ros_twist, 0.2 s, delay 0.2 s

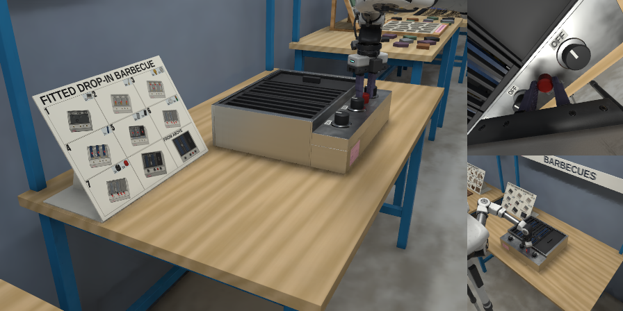R 600 -72 125, -1 1 -100, -56 -83 -1, 29. Base. Camera 257 1268 543, 47 -78 -42, -86 -51 -2

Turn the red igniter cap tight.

twist: {linear: {x: 0.000, y: 0.000, z: 0.000}, angular: {x: 0.01, y: 0.01, z: -2.04}}
gripper: {position: 0.022}
cmd_vel: {linear: {x: 0.000, y: 0.000}, angular: {z: 0.00}}
